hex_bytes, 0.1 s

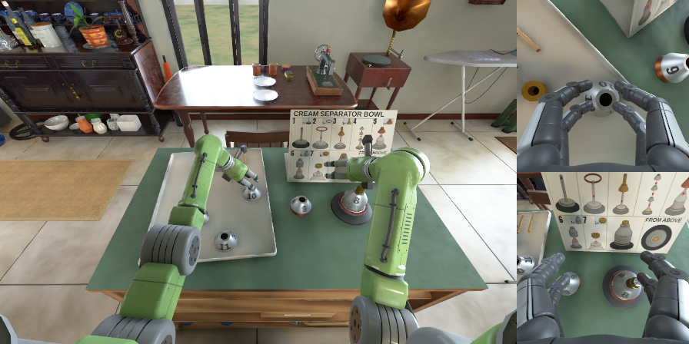R 287 485 483, -2 71 70, 100 -1 4, 110, tips 19 -63 147, 18 63 147, -18 63 147, -18 -63 147. L -35 626 555, 46 86 22, 71 -21 -67, 30, tips 18 23 146, 18 -23 147, -18 -23 147, -18 23 147. Base. Camera 692, 0 72 70, 100 0 0

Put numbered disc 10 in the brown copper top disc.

81D6C5805800800800204800800800800800800800800800800800800800800800800800800C25800800800800800800800800800800800800800800800
